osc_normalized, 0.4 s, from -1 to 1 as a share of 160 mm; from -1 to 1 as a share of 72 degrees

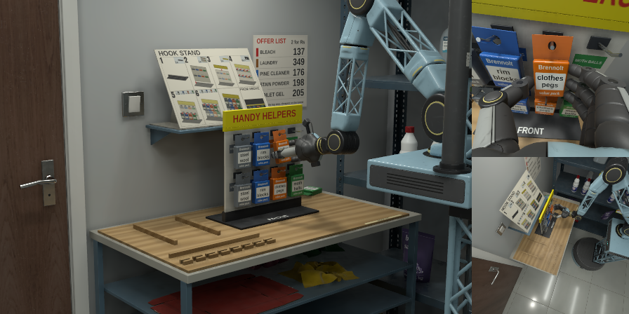R 762 -62 244, 97 -3 -25, -2 -100 5, 59, tips 0 -43 176, 30 40 178, 0 40 178, -30 40 178. Base. Camera -947 1688 658, 74 -65 -17, -66 -75 0

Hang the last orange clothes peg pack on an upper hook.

[-0.006, -0.001, 0.000, 0.000, 0.000, 0.000, 0.11, 0.000, -0.039, 0.001, 0.000, 0.035, 0.002, 0.000, 0.039, 0.002, 0.000, 0.031, 0.003, 0.000, 0.000, 0.000]
